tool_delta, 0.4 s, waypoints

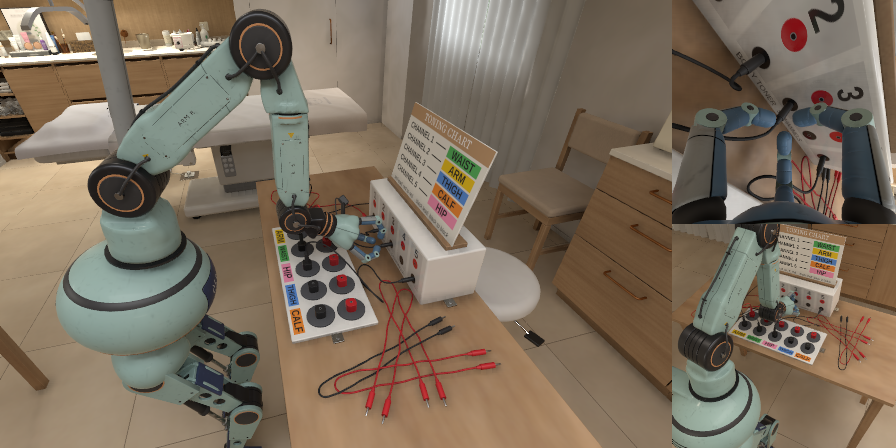R 99 559 712, 83 52 21, 46 -43 -78, 22, tips 0 -19 132, 17 10 133, -16 10 133. Base. Camera 612, -1 57 82, 100 2 0

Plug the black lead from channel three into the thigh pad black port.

R502501495500500500499t500500500i499500500m500500499 B500500500
